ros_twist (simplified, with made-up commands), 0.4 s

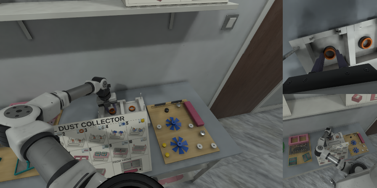R 792 61 36, -1 -13 -99, 0 -99 13, 36. Base. Camera 250 -17 672, 70 -15 -70, -21 -98 0

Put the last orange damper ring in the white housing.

twist: {linear: {x: -0.001, y: -0.007, z: -0.008}, angular: {x: 0.25, y: 0.00, z: 0.00}}
gripper: {position: 0.026}
cmd_vel: {linear: {x: 0.000, y: 0.000}, angular: {z: 0.000}}
